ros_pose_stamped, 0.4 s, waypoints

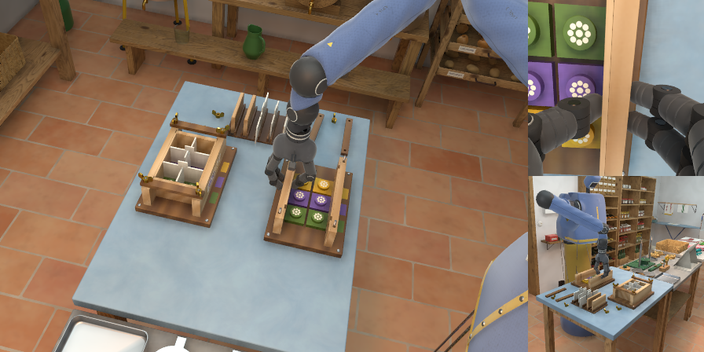R 678 -271 68, 1 0 -100, 97 26 1, 17, tips 0 -21 176, 15 18 178, -15 18 178. Base. Camera 413 602 1108, 24 -62 -75, -89 -45 9
pose: {position: {x: 0.6783, y: -0.2710, z: 0.0677}, orientation: {x: 0.609, y: 0.793, z: 0.004, w: 0.002}}
gripper: {position: 0.0166}
thumb: {thumb_x: 0.0000, thumb_y: -0.0210, thumb_z: 0.1760}
index: {index_x: 0.0152, index_y: 0.0183, index_z: 0.1777}
middle: {middle_x: -0.0152, middle_y: 0.0181, middle_z: 0.1779}
base: {forward: 0.0000, left: 0.0000, turn_left: 0.000}

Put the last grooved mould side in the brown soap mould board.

pose: {position: {x: 0.6779, y: -0.2709, z: 0.0622}, orientation: {x: 0.611, y: 0.792, z: -0.002, w: 0.001}}
gripper: {position: 0.0092}
thumb: {thumb_x: 0.0000, thumb_y: -0.0194, thumb_z: 0.1755}
index: {index_x: 0.0152, index_y: 0.0173, index_z: 0.1772}
middle: {middle_x: -0.0152, middle_y: 0.0171, middle_z: 0.1774}
base: {forward: -0.0002, left: 0.0008, turn_left: 0.000}
